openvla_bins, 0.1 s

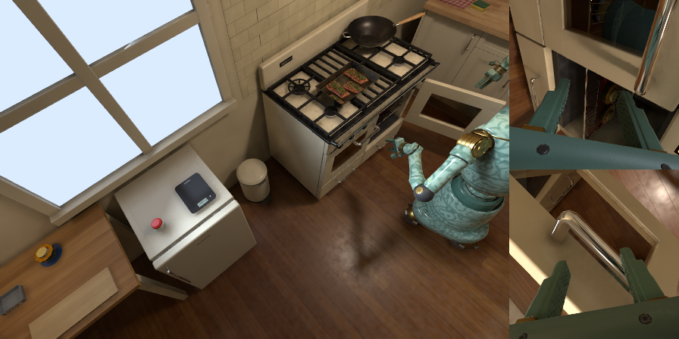R 1536 -567 1839, -39 58 72, 88 2 47, 55. L 877 -163 1761, -24 -25 94, -36 -87 -32, 52. Base. Camera 2218, -13 -51 -85

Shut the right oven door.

124 135 136 127 129 128 117 128 128 128 128 128 128 120 128 128 128
